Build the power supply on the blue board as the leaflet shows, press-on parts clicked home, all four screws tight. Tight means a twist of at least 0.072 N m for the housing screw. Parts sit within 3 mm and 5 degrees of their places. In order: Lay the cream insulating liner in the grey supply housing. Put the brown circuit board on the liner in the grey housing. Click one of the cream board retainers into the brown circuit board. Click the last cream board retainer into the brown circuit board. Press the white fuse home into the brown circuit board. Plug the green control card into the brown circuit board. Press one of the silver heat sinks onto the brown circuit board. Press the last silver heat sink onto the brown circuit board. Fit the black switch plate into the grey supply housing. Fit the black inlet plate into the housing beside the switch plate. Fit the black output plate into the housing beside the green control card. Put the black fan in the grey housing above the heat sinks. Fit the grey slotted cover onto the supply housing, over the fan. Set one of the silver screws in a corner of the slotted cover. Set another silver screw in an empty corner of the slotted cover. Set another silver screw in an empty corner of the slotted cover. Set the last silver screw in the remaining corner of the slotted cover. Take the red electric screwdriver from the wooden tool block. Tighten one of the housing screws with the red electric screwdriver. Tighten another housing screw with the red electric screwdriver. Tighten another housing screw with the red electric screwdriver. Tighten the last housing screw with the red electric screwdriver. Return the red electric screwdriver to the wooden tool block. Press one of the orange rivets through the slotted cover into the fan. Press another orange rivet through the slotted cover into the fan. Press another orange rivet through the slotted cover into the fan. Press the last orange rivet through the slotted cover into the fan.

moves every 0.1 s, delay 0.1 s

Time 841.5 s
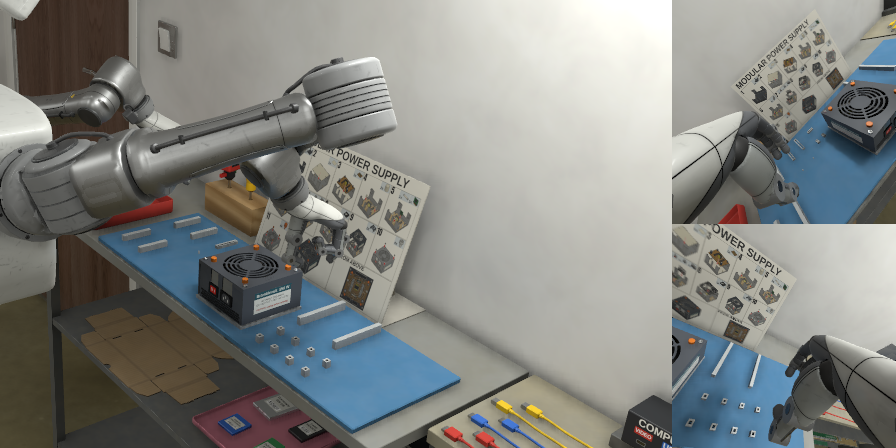C524 R505681603500600500590500544028t515520622i517582623m507547580r489543571e509585522 L429681689499600500410499456044t514479634i524419635m506419635r489418631e327662702

hold
hold
hold
hold
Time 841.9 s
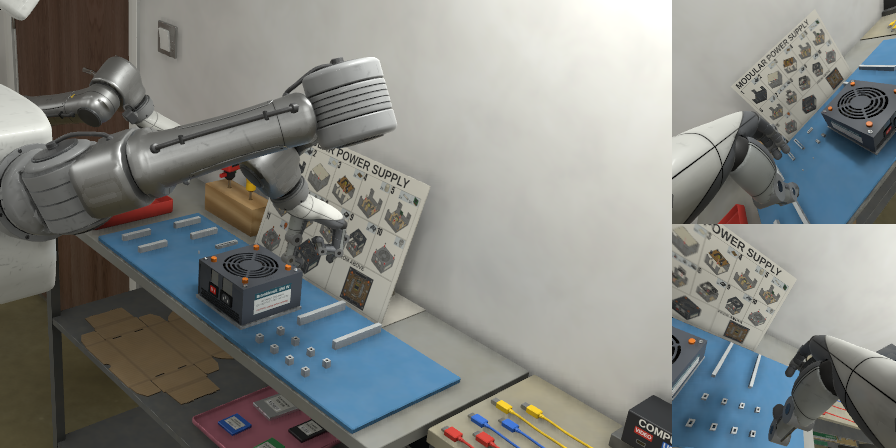C524 R505681603500600500590500544028t515520622i517582623m507547580r489543571e509585522 L429681689499600500410499456044t514479634i524419635m506419635r489418631e327662702

hold
hold
hold
hold
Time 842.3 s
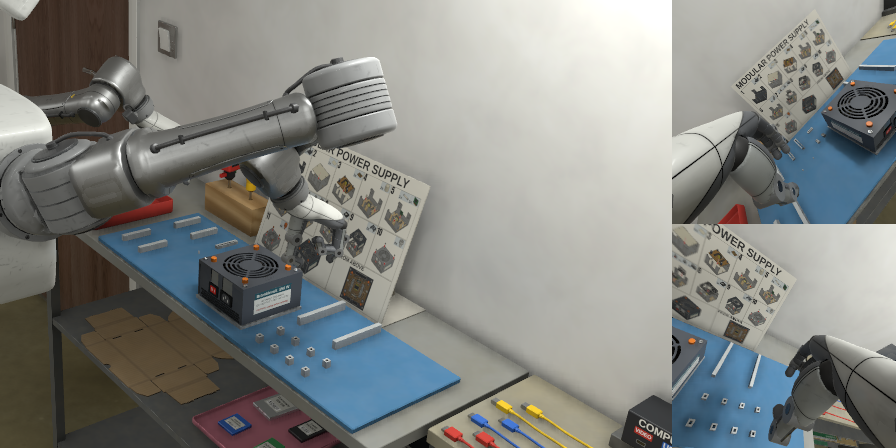C524 R505681603500600500590500544028t515520622i517582623m507547580r489543571e509585522 L429681689499600500410499456044t514479634i524419635m506419635r489418631e327662702

done
